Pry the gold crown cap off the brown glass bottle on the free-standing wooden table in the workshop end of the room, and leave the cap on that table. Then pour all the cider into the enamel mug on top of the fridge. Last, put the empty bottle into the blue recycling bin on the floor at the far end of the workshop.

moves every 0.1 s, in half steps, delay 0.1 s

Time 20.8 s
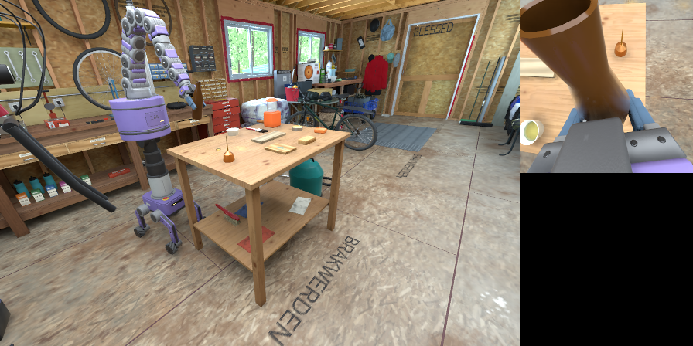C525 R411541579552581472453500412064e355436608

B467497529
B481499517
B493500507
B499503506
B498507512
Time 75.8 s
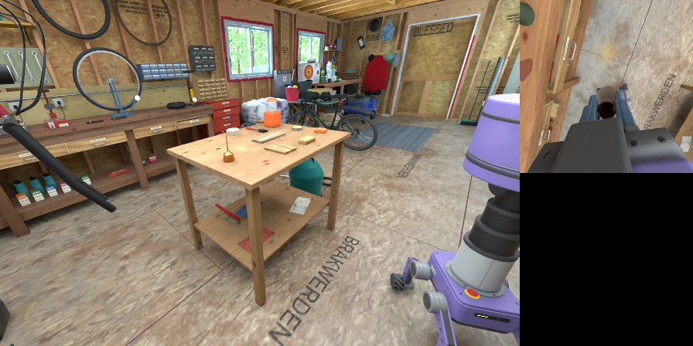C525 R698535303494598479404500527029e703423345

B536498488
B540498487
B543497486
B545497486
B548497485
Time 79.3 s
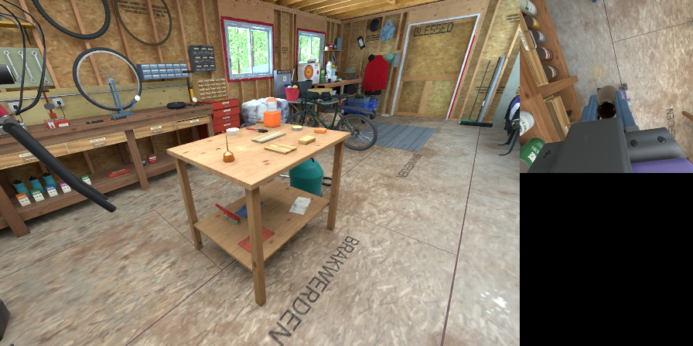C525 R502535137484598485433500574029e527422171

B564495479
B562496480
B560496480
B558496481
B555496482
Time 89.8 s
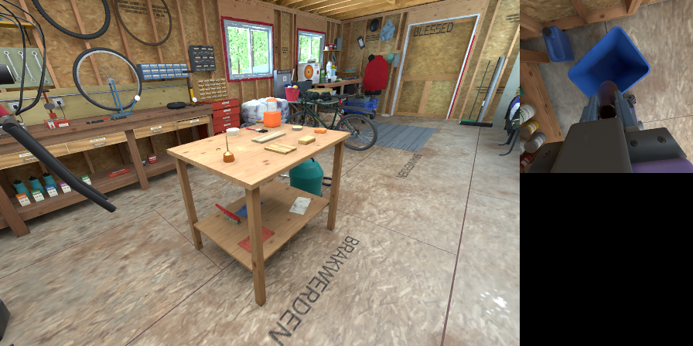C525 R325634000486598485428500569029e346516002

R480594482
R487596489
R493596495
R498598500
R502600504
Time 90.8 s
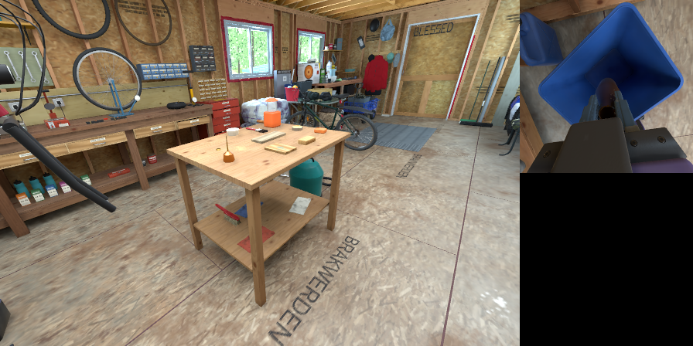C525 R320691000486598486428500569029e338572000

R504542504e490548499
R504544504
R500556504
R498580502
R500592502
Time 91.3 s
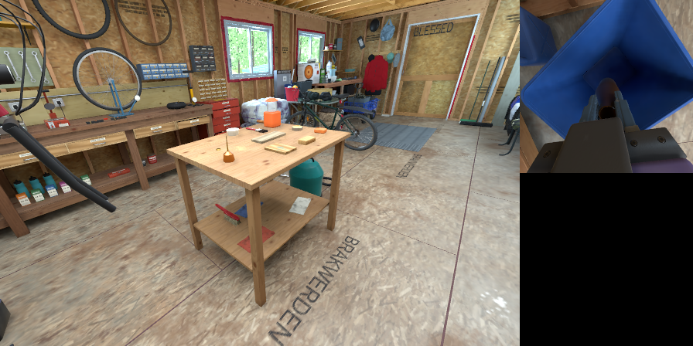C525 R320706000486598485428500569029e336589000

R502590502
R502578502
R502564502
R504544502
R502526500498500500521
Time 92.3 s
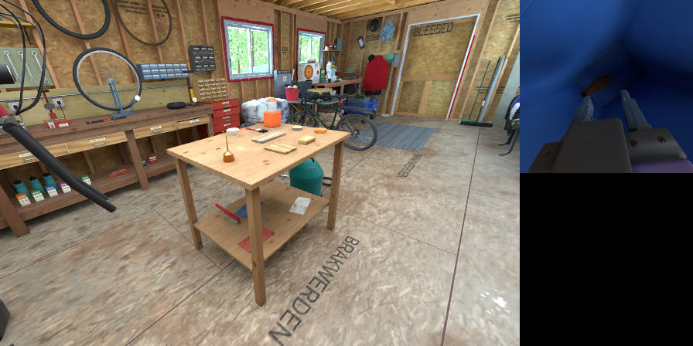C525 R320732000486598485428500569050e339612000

hold
hold
R500498500
R500500498
hold
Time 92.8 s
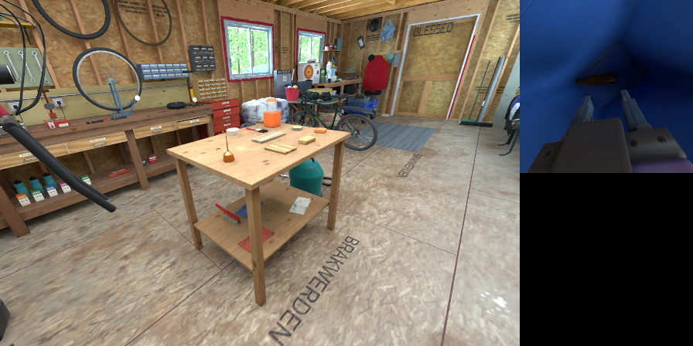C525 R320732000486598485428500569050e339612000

hold
R500494500500500500540
R500482502502500500540
R502464504504500498540
R507438507506500495535
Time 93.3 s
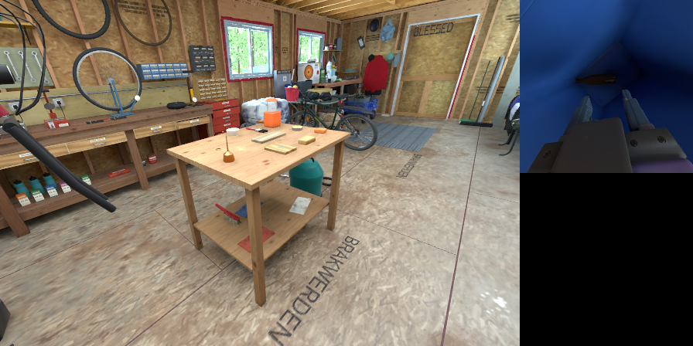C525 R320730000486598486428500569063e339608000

R507416509505500493500
R505402508507500491500
R507400511509500491500
R507398509509500491500
R509398511509500491500
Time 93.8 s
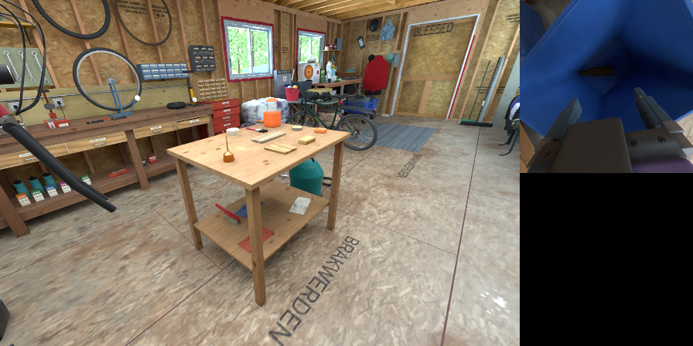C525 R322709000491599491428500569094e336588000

R509400507509500491500
R511410509509500491500
R507430507507500493500
R503452506506500495500
R502476504
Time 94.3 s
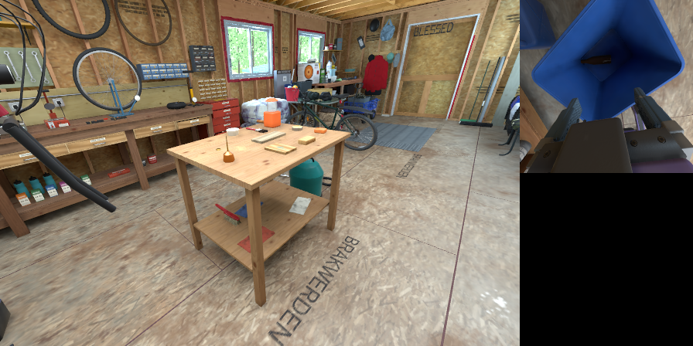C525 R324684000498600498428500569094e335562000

hold
hold
hold
hold
hold
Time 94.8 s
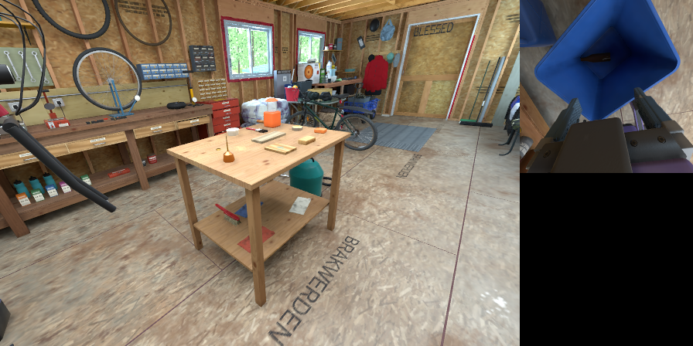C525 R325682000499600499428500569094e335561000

hold
hold
hold
hold
hold
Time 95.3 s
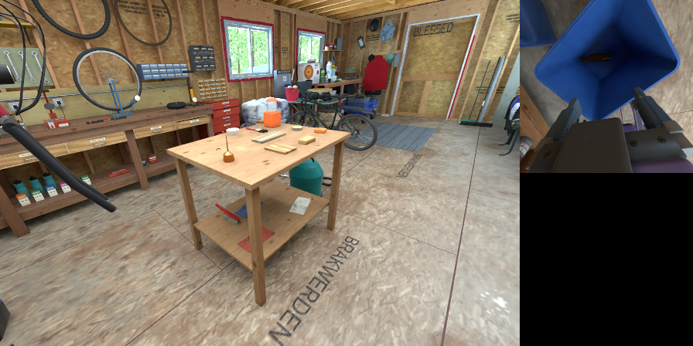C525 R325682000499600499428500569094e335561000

hold
hold
hold
hold
hold
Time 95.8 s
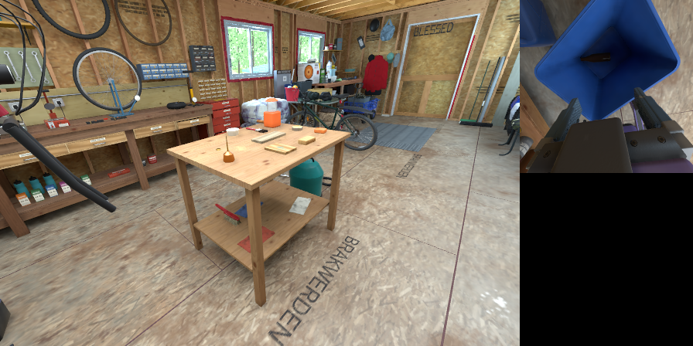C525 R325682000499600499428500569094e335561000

hold
hold
hold
hold
hold
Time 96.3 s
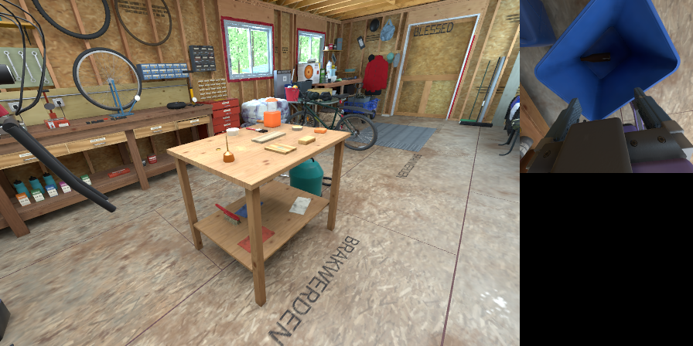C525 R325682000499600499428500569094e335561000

done
